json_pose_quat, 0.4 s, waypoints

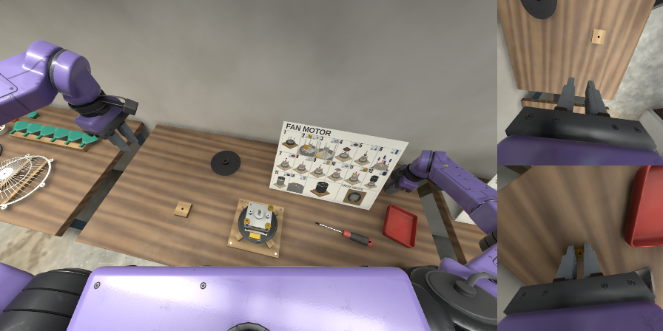R 446 -619 14, -1 0 -100, -89 45 1, 17. L 442 347 327, 0 -1 -100, -97 26 0, 23. Base. Head 0 57. Camera 120 0 713, 54 0 -84, 0 -100 0
{"right": {"position": [0.446, -0.619, 0.014], "rotation": [0.004, 0.525, -0.851, -0.002], "gripper": 0.017}, "left": {"position": [0.442, 0.347, 0.327], "rotation": [0.001, 0.610, -0.792, 0.002], "gripper": 0.023}, "base": [0.000, 0.000, 0.000], "head": [0.002, 1.001]}

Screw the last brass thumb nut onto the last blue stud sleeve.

{"right": {"position": [0.431, -0.614, 0.059], "rotation": [0.004, 0.575, -0.818, -0.002], "gripper": 0.000}, "left": {"rotation": [0.004, 0.610, -0.792, 0.003]}, "head": [0.002, 0.999]}
